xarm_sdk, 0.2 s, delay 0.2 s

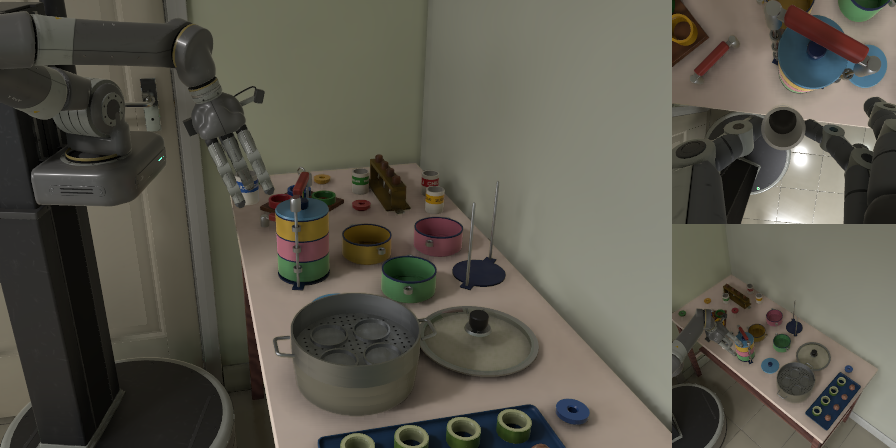R 400 -74 222, 31 11 -94, 37 -93 1, 41, tips 0 -34 175, 30 95 177, 0 30 177, -30 95 177. Base. Camera 700 -1322 707, -8 90 -43, 100 9 -1
arm.set_servo_cartesian([400.2, -74.1, 222.2, 179.5, -19.2, 21.8])
arm.set_gripper_position(229)
arm.move_thumb(0.0, -34.0, 175.4)
arm.move_index(30.3, 94.8, 176.6)
arm.move_middle(0.0, 30.4, 177.3)
arm.move_ring(-30.3, 94.8, 176.6)
base.move(0.0, 0.0, 0.0)

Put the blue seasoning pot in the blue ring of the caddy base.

arm.set_servo_cartesian([396.3, 23.1, 245.4, 180.1, -19.2, 36.0])
arm.set_gripper_position(145)
arm.move_thumb(0.0, -23.2, 172.8)
arm.move_index(30.3, 94.7, 176.7)
arm.move_middle(0.0, 13.6, 172.8)
arm.move_ring(-30.3, 94.7, 176.7)
